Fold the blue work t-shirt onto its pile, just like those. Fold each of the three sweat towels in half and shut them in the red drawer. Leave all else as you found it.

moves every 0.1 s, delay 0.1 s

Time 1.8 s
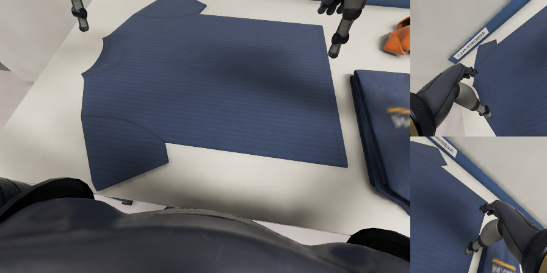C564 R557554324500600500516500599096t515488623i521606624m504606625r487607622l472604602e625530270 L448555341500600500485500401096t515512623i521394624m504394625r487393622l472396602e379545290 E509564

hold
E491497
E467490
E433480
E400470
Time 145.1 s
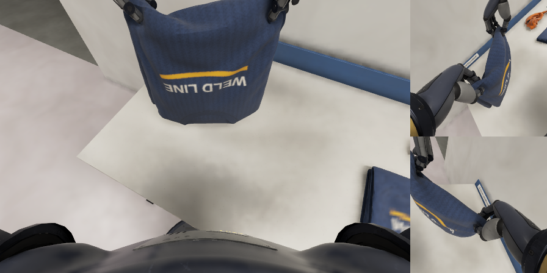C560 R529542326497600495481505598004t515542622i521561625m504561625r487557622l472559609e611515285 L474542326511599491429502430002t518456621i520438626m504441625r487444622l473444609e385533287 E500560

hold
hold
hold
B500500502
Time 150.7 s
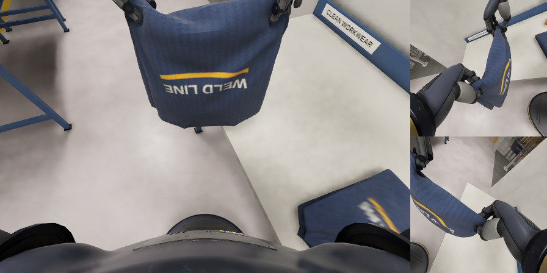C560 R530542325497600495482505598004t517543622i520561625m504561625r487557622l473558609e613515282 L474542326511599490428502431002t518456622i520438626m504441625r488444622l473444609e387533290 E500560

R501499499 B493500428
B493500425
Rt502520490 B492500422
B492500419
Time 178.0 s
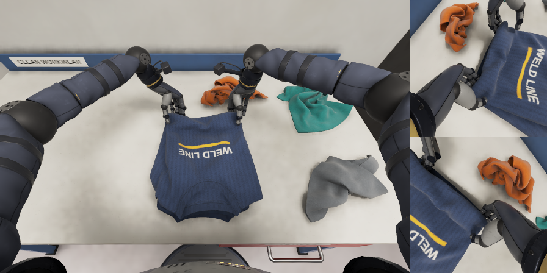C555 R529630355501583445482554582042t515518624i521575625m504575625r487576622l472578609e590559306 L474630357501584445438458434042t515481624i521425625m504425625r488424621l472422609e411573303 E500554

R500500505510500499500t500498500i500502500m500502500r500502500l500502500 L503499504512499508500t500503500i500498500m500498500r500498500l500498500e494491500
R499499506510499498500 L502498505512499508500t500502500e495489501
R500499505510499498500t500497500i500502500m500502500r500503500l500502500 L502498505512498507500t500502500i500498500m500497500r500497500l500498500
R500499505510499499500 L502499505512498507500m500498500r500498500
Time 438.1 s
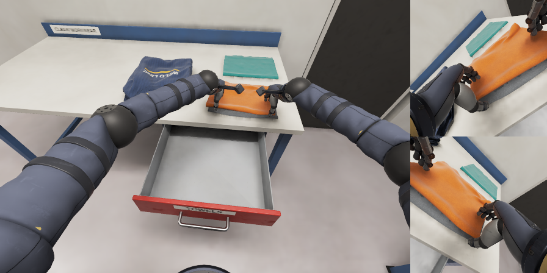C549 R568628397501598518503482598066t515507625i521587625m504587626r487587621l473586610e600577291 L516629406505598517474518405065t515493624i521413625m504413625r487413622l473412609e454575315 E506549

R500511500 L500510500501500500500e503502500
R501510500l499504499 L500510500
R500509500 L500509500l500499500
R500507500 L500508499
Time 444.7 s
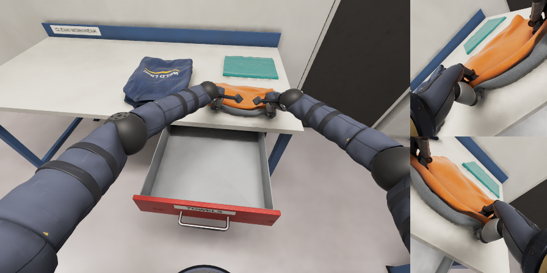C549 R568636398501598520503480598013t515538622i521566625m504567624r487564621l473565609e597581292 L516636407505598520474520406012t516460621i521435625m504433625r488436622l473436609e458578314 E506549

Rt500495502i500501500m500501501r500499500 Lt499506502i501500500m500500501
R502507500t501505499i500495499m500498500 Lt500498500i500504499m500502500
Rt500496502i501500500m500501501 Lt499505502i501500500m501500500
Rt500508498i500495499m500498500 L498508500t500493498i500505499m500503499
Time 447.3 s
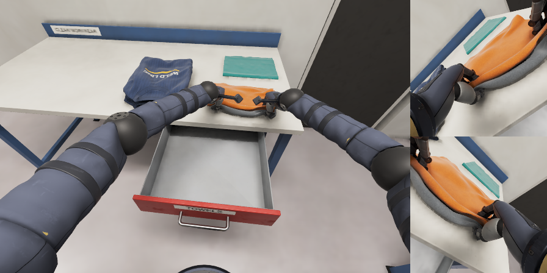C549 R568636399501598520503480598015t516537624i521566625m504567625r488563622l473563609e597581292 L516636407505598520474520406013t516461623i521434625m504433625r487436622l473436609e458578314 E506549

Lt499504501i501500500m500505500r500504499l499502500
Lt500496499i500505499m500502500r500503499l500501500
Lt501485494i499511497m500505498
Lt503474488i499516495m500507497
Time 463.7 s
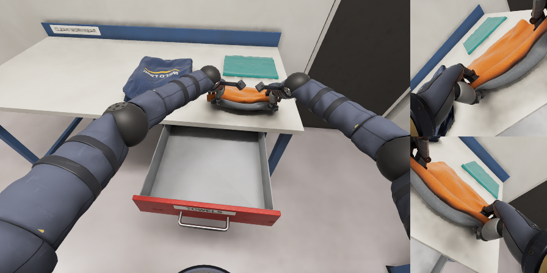C549 R568626398501599511503489599011t516540623i520566625m504566625r487563623l473563609e597574293 L516626406502599510475510404014t516464624i521435626m504435625r487441622l472440609e460571315 E506549

R500491500 L500491500t499502500i500501500m500505500r500505500l500505500
R500494500499500500500 L500494500499500501500m500505500r500506500l501506500
L499498500i500500499m500507499r500507499l501506500
Lm500507499
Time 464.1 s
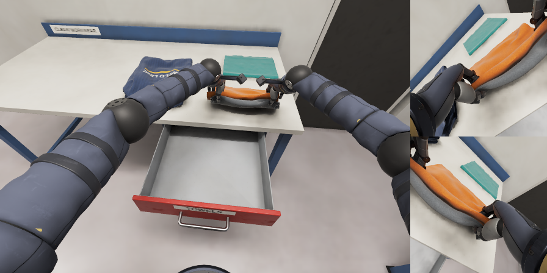C549 R568622398501600509504491599011t516540623i520565625m504566625r487563623l473563609e597573294 L516623407502600508474509404015t516466625i521435626m504438626r487445622l472444609e461570315 E506549

Lm500507499r501506499l500505500
Lt499498500i500501500m500507499
Lm500507499
Lt499497499m501508499r500502500
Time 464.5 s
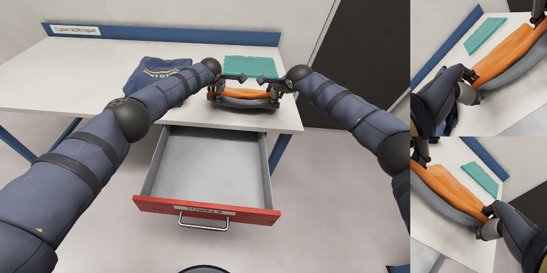C549 R568622398501600509504491600011t516540623i520565625m504566625r487563623l473563609e597573294 L516623407501600508474508404015t516469625i521435626m503443627r487451622l473450610e461569315 E506549

Lm501508499
Lt500489497i500504499m501505497r500496500l500495500
Lt501477493i499509497m500507496
Lt499495499i500505500m500504498r500502499l500501500
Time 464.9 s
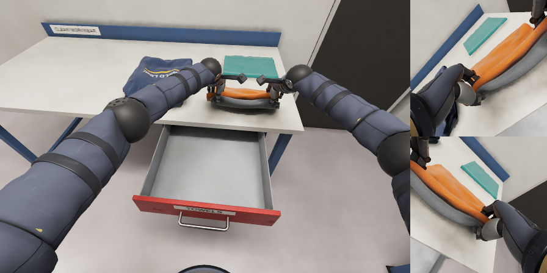C549 R568622398501600509504491600011t516540623i520565625m504566625r487563623l473563609e597573294 L516623407501600508474508404013t516469625i521437625m504445627r487450622l473448609e461570315 E506549

Lm500504498
Lt500489497i500502499m501506497r500499500l500499500
Lt499495499i500501500m501505498r501500500l500498500
Lt499495499i500506500m500504498r501502500l500501500
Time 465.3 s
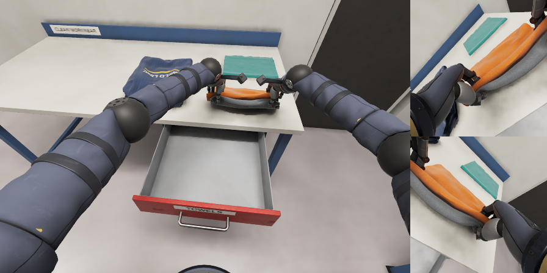C549 R568622398501600509504491600011t516540623i520565625m504566625r487563623l473563609e597573294 L516623407501600508474508404012t516468625i521439625m504445627r487450622l473448609e461570315 E506549

R500498500 L500498500i500505500m500504498
R500495500 L499494499i500507499
R500489499 L499489498i500508499
R500483498499500500500 L499483496
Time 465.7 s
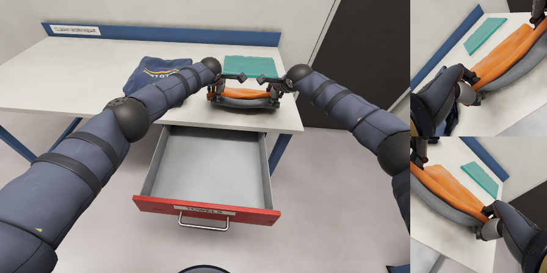C549 R568621398501600509504491600011t516540623i520565625m504566625r487563623l473563609e597572294 L516622406501600508474508404012t516470626i522441626m504445627r488452622l473450610e459569315 E506549

R500479497 L498478494
R500477496500499500500 L498475493t500481495i499508497m501507497
R500476495500499500500e507487499 L498475492t502470490i498513494m501509496e486487504
R500476494499499500500e506486500 L498476491t503463485i498517492m501511494
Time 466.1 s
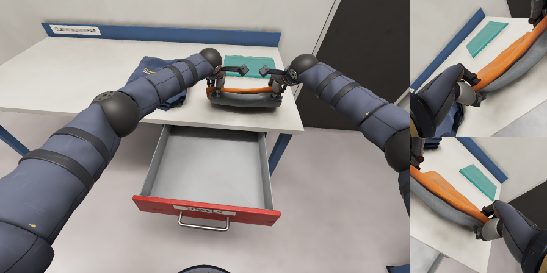C549 R568612396501600509503491600011t516540623i520565625m504566625r487563623l473563609e599568294 L516612404502600509474509404010t516470626i522444626m504445627r488452622l473451610e453564317 E506549

R499477493e507488497 L497477490
R499478492 L496477490
R499479491 L496478489499500500500r500501499
R499478490499500500500 L496478488
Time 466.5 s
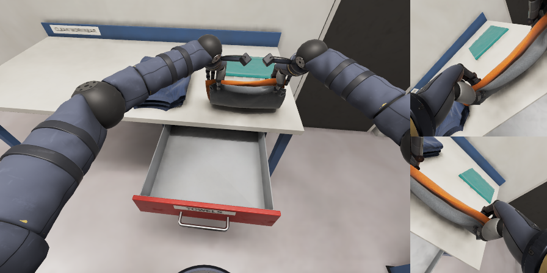C549 R567603394500600508502492600011t516540623i520565625m504566625r487563623l473563609e602564293 L515603400502600509474509404008t516467625i522444626m504445627r488452622l473451610e448561317 E506549

R498478488 L496477486499500501500
R497477486499500500500 L494477484
R496477483498500500500 L493477483498500500500
R494478481 L492478482
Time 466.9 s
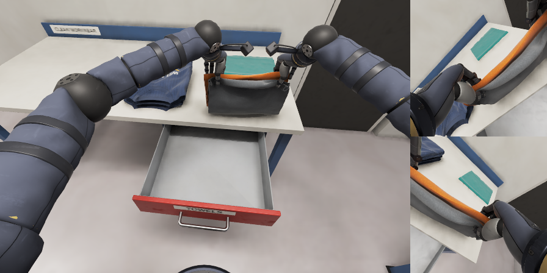C549 R566593388500600507501493600011t516539623i520565625m504566625r487563623l473563609e606559291 L513592393501600508474508404008t516467625i522444626m504445627r488451622l473451610e441556318 E506549

R493480480 L491481482
R492485480499500500500 L490485482499500501500e483491499
R491489482498500500500 L490489482498500501500e483493497
R489494483 L488495483e482497497
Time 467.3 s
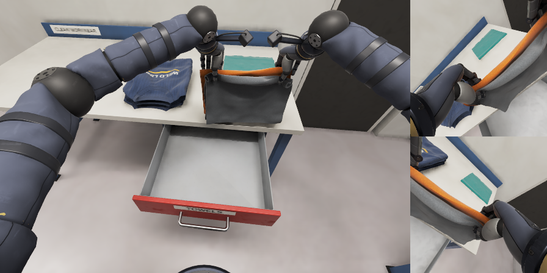C549 R563586380500600506501494600011t516539623i520565625m504566625r487562623l473563609e608558289 L510586386501600506474506404008t516467625i522444626m504445627r488451622l473451610e435554317 E506549

R486499484 L484499484m500512495
R481501484499500500500 L479501485499500500500
R476501484 L475501485498500500500
R474502486498500500500e494497505 L473502486i497518493m502512494
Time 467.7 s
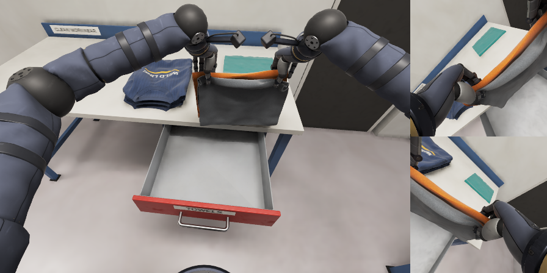C549 R555585372500600505501495600011t516539623i520565625m504566625r487562623l473563609e609557289 L502585378501600505474505404008t516467625i522444626m503445627r488452622l473451610e423554315 E506549

R475503489 L474503489m502512494e474501491
R479503494 L477504494
R482505497 L480505498
R485511499 L483511500
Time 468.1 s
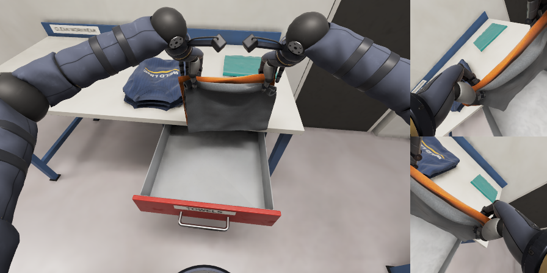C549 R545586368500600503501497600011t516539623i521565625m504566625r487562623l473563609e605556292 L492586374501600504474504404008t515467625i519444626m503445627r488452622l473451610e414555311 E506549

R487516501 L484515502
R488522501 L486521502
R489525501 L487525501
R490526501 L488526501
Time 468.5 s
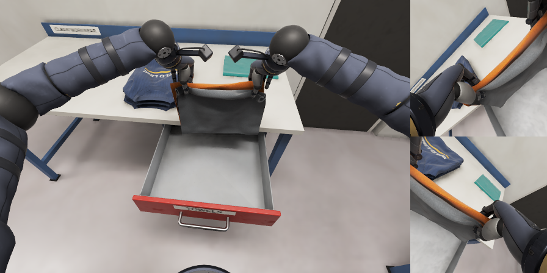C549 R539593368500600503501497600011t516539623i521565625m504566625r487562623l473563609e602560293 L486593374501600504474504404008t515467625i519444626m503445627r488452622l473451610e409559309 E506549

R492524500 L490525501i501518492
R495519500 L493520501
R498513500 L496512501
R500506500 L498506500
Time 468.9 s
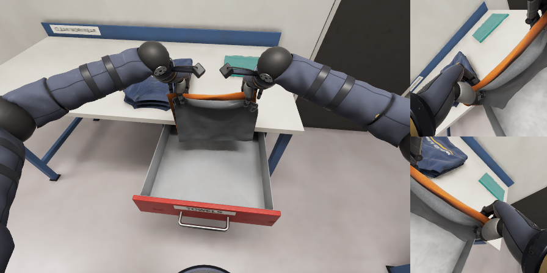C549 R535601368500600503501497600011t516539623i521565625m504566625r487562623l473563609e600564294 L483601375501600504474504404008t515467625i519444626m503445627r488452622l473451610e407563307 E506549

hold
hold
hold
R501503501 L499503501
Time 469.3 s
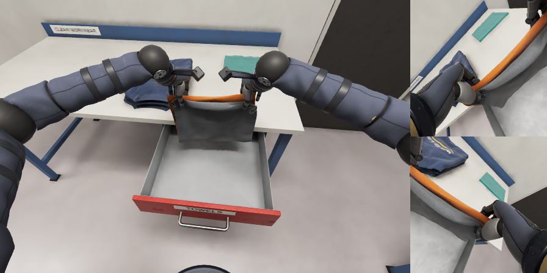C549 R535603369500600503501497600011t516539623i521565625m504566625r487562623l473563609e600564294 L482603375501600504474504403008t515467625i519444626m503445627r488452622l473451610e407564307 E506549

R501507502 L499506502
R501512503 L500511504499500501500
R501516504 L500516504
R501518504 L500519504
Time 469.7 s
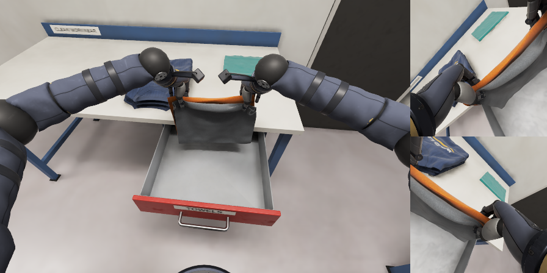C549 R535606370500600503501497600011t516539623i521565625m504566625r487562623l473563609e599567294 L483606376500600503474503404008t515467625i519444626m503445627r488452622l473451610e408566307 E506549

R500520503500501499500 L500520503e502506500
R500520502 L500519502
R500520501 L500520501
R501520500 L500520501
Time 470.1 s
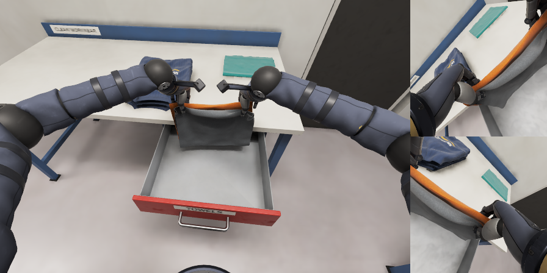C549 R535615371501600503502497600011t516539623i521565625m504566625r487562623l473563609e598571294 L483614377500600503474503404008t515467625i519444626m503445627r488452622l473451610e408569307 E506549

R500520500 L500520501
R500520500 L500520500
R500519499 L500520499
R500520497e500507498 L500520498
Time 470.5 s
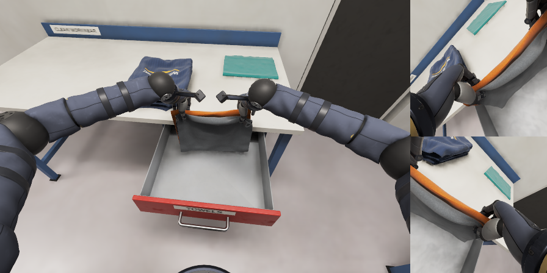C549 R535623371501600503502497600011t516539623i520565625m504566625r487562623l473563609e598575293 L483623377500600503474503403008t515467625i519444626m503445627r488452622l473451610e409573306 E506549

R500520496501501500500e501507497 L499519496501500500500
R500519494e502508496 L499519494
R499518492501500500500 L499518493501499500500
R499516491 L499516491501499500500
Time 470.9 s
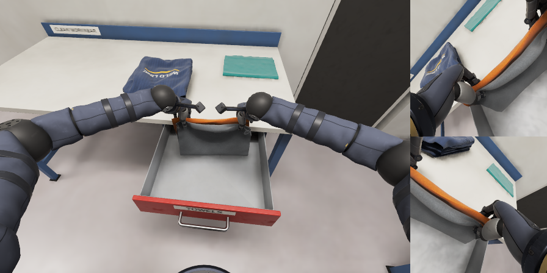C549 R535632369501600504502496600011t516539623i520565625m504566625r487562623l473563609e598578291 L483631375500600504474504404008t515467625i519444626m503445627r488452622l473451610e408577305 E506549

R499515490501500500500 L499514490502500500500
R499513488502500500500 L498514488
R499513486 L498513486501500500500e493504494
R499513484502500499500 L498512484502500499500e492503494
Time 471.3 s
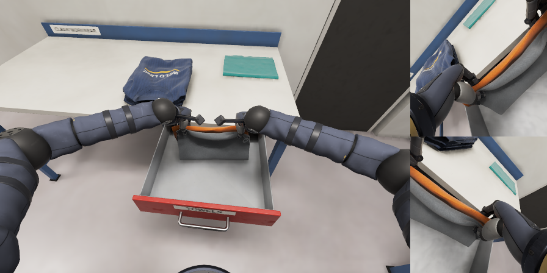C549 R534638364501600507502493600011t516539623i520565625m504566625r487562623l473563609e600582289 L482638370500600506474506404008t515467625i519444626m503445627r488452622l473451610e406580302 E506549

R499512483 L498512483e491506492
R498512483501500500500 L498512483501500500500
R498511484502500500500 L498511484502499500500
R499512484 L498512484
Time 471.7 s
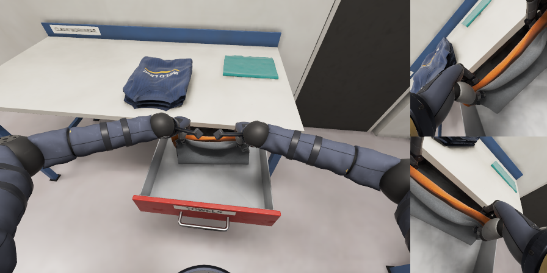C549 R534643357501600509502491600011t516540623i520565625m504566625r487562623l473563609e602586286 L481643363501600509474508404008t515467625i519444626m503445627r488452622l473451610e403584299 E506549

R499512485501501500500 L498512484501500500500
R498512485501501500500 L498512485501500500500
R498512484501500500500 L497512485501500500500
R499512484501500500500e504505494 L498512484501500500500
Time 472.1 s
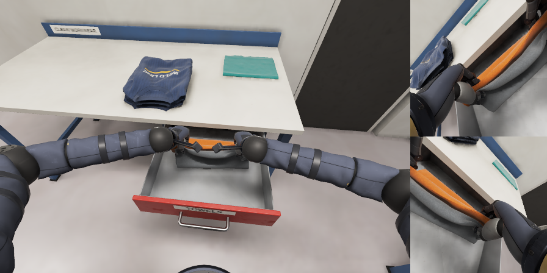C549 R533649350501599511502489599011t516540623i520565625m504566625r487562623l473563609e603590282 L481649356501599511474510404008t515467625i519444626m503445627r488452622l473451610e400587295 E506549

R499512484501500500500 L498511485502500500500
R499511485502500499500 L498512485
R498511485 L498512485501500500500
R498512484501500500500 L498512484501500500500
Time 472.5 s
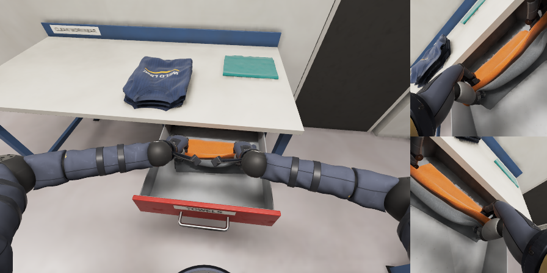C549 R532654344502599513502487599011t516540623i520566625m504566625r487562623l473563609e604593280 L480654350501599513474512404008t515467625i519444626m503445627r488452622l473451610e398591292 E506549

R499512484 L498512484
R499512485 L498512485e497505494
R499512486 L498512485e497503495
R498512485499500500500 L498512485
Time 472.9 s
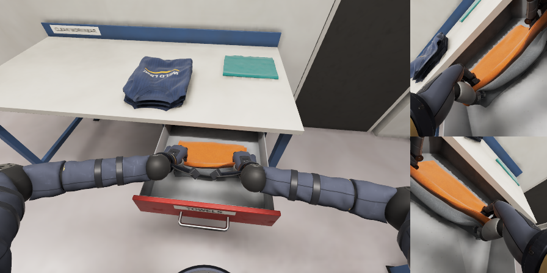C549 R531659337502599514502486599011t516540623i520566625m504566625r487562623l473563609e604597277 L479659343501599513474513404008t515467625i519444626m503445627r488451622l473451610e397593289 E506549

R498512485 L498512485499500500500
R499511486499500500500 L498511486498500500500
R500510488 L498510488
R500508491499501500500e500502499 L499508491
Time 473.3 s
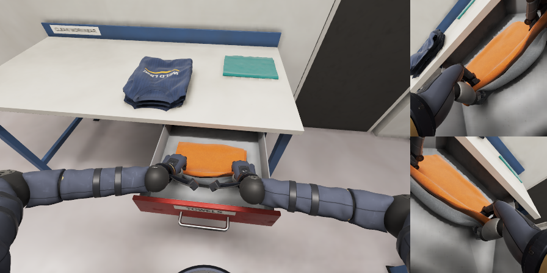C549 R531664331502599513501487599011t516540623i520566625m504566625r487562623l473563609e604600274 L478664337501599512474512404008t515467625i519444626m503445627r488451622l473451610e396596286 E506549

R500505494 L499505494
R500502497499500500500 L499503497
hold
hold
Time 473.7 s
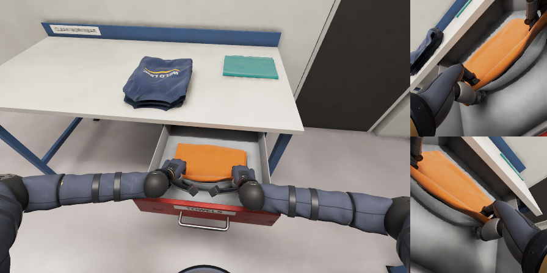C549 R530666329501599512502488599011t516540623i520565625m504566625r487562623l473563609e604600274 L478666335501599512474512404008t515467625i519444626m503445627r488451622l473451610e396596285 E506549

hold
R500501500 L500501500499499500500
R500505502 L500505502
R501509504499500500500t499497501i501499500m500501501 L500508504499500500500
R501508505498500500500t500506499i500495499m500498500 L501508505498500501500t502473490i501514495m501509496r500499500l499498500
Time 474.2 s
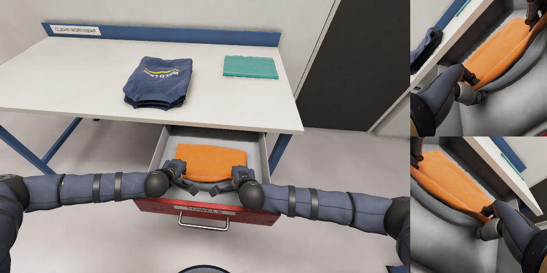C549 R530667329501599512502488599011t516540623i520565625m504566625r487562623l473563609e604600274 L478667335501599511475511404008t515467625i519444626m503445627r488452622l473451610e396597286 E506549

R501506504498500500500t499498501i500499500m500501501 L500508504t501487496i502505498m501502498r500494500l500494500
R501505503t500510497i500495499m500498500 Lt500497499i502498499m501496498r500489500l499491500
R500505501t501515495i500492498m500497499 L500506500498500500500r500492500l500491500
R500505500t500511496i500493498 L500506500t499500499i501495499m500493499r500491500l500490500
